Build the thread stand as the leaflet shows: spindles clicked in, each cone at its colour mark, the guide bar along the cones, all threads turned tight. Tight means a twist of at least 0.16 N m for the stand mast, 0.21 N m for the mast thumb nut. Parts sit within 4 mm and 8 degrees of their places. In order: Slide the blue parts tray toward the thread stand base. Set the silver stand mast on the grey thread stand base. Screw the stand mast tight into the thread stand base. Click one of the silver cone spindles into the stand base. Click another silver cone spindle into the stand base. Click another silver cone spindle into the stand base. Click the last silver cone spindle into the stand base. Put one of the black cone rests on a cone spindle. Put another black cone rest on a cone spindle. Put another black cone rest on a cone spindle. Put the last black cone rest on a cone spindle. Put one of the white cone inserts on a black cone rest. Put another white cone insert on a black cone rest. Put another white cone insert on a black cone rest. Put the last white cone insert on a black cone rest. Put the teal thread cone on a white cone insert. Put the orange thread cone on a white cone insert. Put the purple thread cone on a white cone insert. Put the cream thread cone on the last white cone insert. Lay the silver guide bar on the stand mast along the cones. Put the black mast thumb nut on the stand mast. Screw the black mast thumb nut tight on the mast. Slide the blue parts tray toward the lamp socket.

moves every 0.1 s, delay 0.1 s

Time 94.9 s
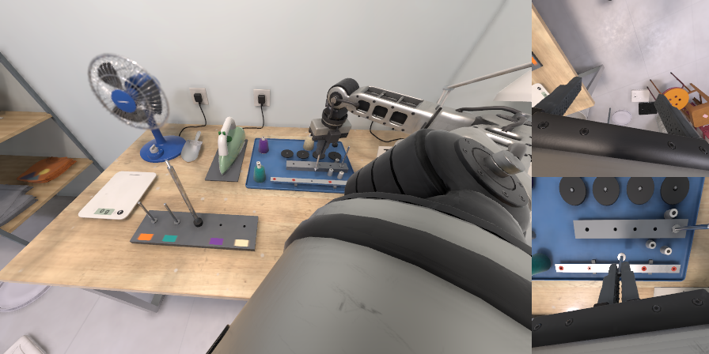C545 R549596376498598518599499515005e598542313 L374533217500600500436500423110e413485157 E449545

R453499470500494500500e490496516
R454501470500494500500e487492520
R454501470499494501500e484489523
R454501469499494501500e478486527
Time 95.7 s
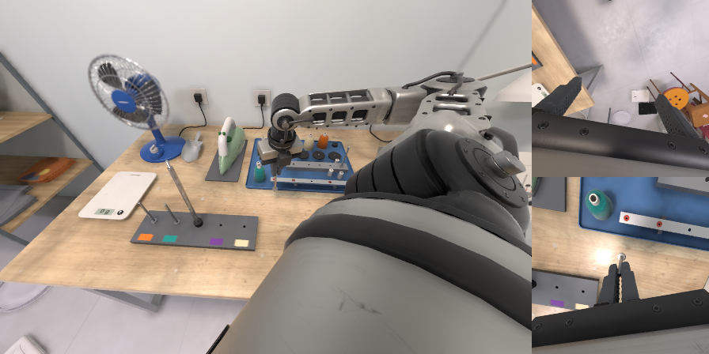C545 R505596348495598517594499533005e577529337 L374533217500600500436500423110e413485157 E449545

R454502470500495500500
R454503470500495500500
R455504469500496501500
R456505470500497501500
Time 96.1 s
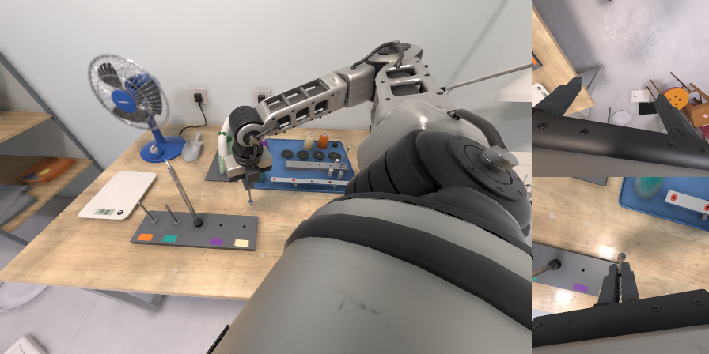C545 R487597336494598516592499540005e558523346 L374533217500600500436500423110e413485157 E449545

R458506473500497500500
R467505478499498500500
R477504485
R489502493500499501500
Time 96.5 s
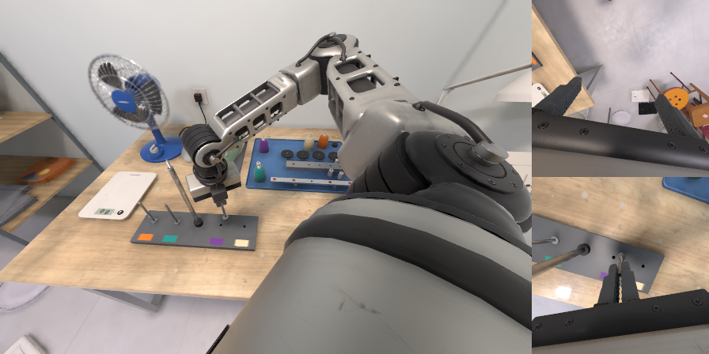C545 R470599324493599516590499543005e533522349 L374533217500600500436500423110e413485157 E449545

R497500498
hold
hold
hold
hold
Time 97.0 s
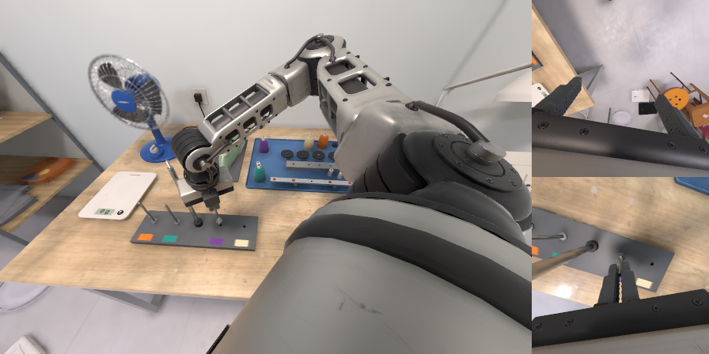C545 R467600323492599516590500544005e529522349 L374533217500600500436500423110e413485157 E449545

R500504500
R500507500
R500508500
R500507500
R501505500
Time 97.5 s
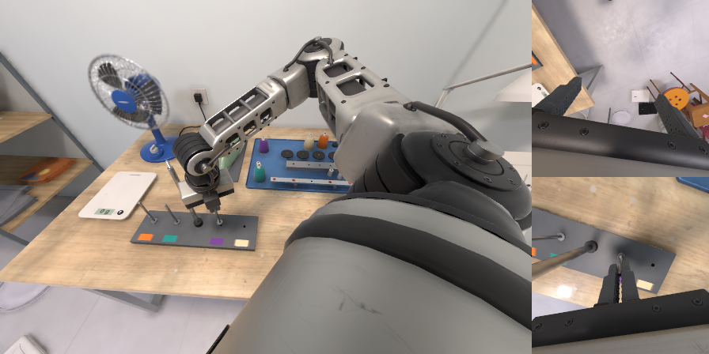C545 R466603323492599516590500544005e528523349 L374533217500600500436500423110e413485157 E449545

hold
hold
hold
R500505500
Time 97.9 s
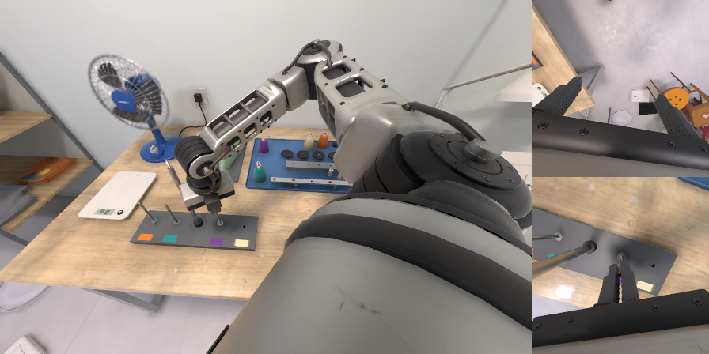C545 R467604323492599516590500544005e528524349 L374533217500600500436500423110e413485157 E449545

R500510500e497502500
R500511500e494502499
R500512500
R500512500
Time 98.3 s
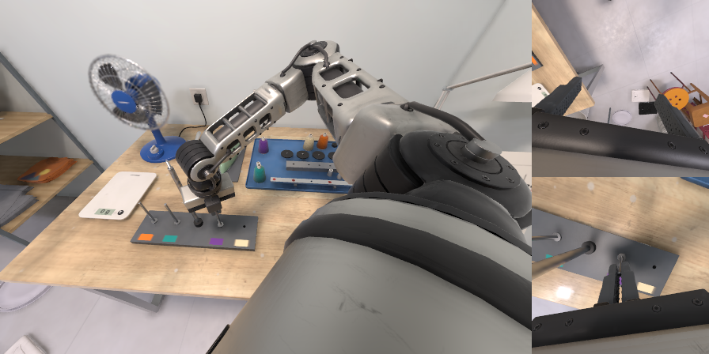C545 R466606323492598516590500544005e527524349 L374533217500600500436500423110e413486157 E449545

hold
R501506500
R501502500
R500498500
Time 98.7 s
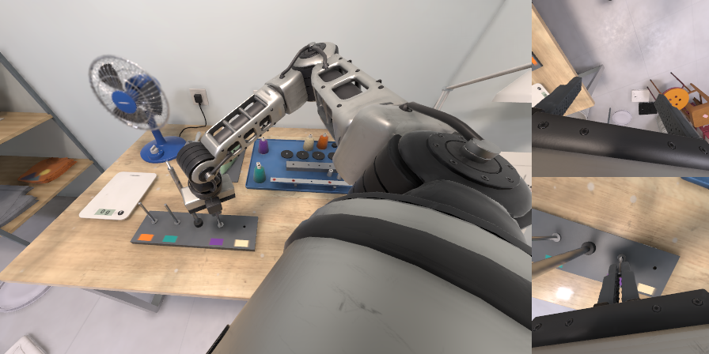C545 R466606323492598516590500544005e527525349 L374533217500600500436500423110e413486157 E449545

R500494500
hold
hold
hold
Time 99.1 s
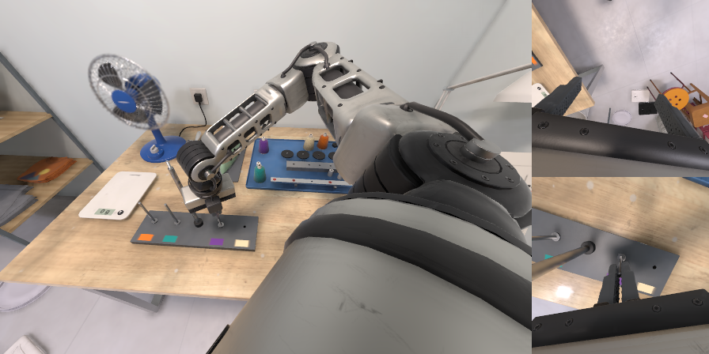C545 R467606323493599515590500544005e528525349 L374533217500600500436500423110e413486157 E449545

hold
R500494500500500500516
hold
hold
hold
